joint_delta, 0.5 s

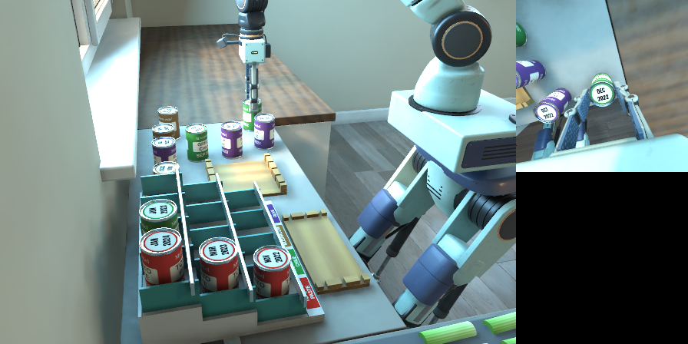R joints 29 43 -28 96 26 48 -66, 372 -399 865, 0 1 -100, -6 -100 -1, 53. Torso joints 342. Base. Camera 635 792 1299, -20 -85 -48, -97 23 0

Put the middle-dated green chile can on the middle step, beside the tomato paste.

R494484494500491515507487 B500500500
